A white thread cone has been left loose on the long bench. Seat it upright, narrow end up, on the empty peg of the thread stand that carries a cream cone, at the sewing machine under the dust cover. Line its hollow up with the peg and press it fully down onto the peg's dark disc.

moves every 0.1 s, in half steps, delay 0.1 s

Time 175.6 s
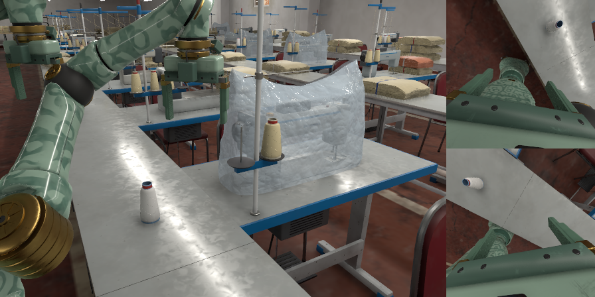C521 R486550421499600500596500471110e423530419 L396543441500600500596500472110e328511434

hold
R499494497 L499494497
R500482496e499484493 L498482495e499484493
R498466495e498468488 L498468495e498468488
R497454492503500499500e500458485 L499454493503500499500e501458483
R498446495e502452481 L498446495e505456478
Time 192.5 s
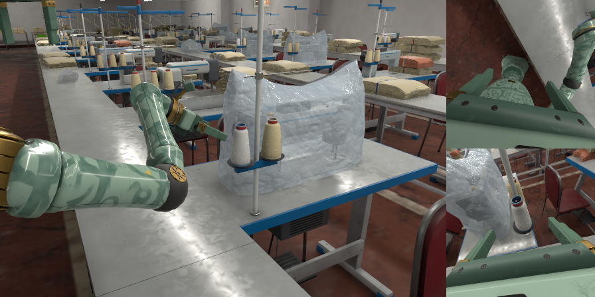C521 R495575479578550537543500410110e472575395 L396512441499600499596500472110e331481423

done
